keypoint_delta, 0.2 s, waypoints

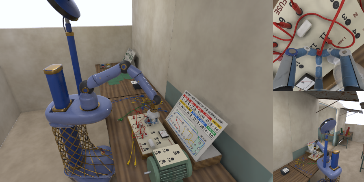R 117 837 984, -11 98 15, 86 2 51, 6, tips 0 -13 133, 10 9 133, -5 4 130. Base. Camera 909, 0 48 88, 100 -1 0

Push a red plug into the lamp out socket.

R494498512524505474515505466t500506497i494492495m501501500 B500500500
